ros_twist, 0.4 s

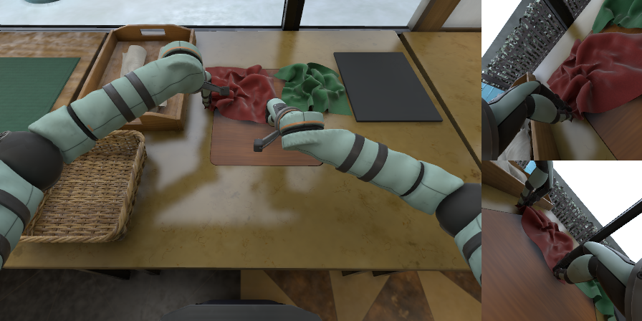R 621 -77 11, 31 5 -95, 94 14 32, 0, tips 13 40 103, 18 45 106, 4 40 104. L 683 92 26, 0 0 -100, -100 5 0, 0, tips 13 -33 106, 19 -41 105, 5 -39 106. Base. Head 0 43. Camera 208 0 486, 53 0 -85, 0 -100 0

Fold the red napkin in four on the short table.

right_twist: {linear: {x: -0.007, y: -0.004, z: 0.000}, angular: {x: -0.02, y: 0.00, z: -0.01}}
right_gripper: {position: 0.000}
right_thumb: {thumb_x: 0.000, thumb_y: 0.000, thumb_z: 0.000}
right_index: {index_x: 0.000, index_y: 0.000, index_z: 0.000}
right_middle: {middle_x: 0.000, middle_y: 0.000, middle_z: 0.000}
left_twist: {linear: {x: 0.000, y: 0.000, z: 0.000}, angular: {x: 0.00, y: 0.00, z: 0.00}}
left_gripper: {position: 0.000}
left_thumb: {thumb_x: 0.000, thumb_y: 0.000, thumb_z: 0.000}
left_index: {index_x: 0.000, index_y: 0.000, index_z: 0.000}
left_middle: {middle_x: 0.000, middle_y: 0.000, middle_z: 0.000}
cmd_vel: {linear: {x: 0.000, y: 0.000}, angular: {z: 0.000}}
head: {pan: 0.00, tilt: 0.00}
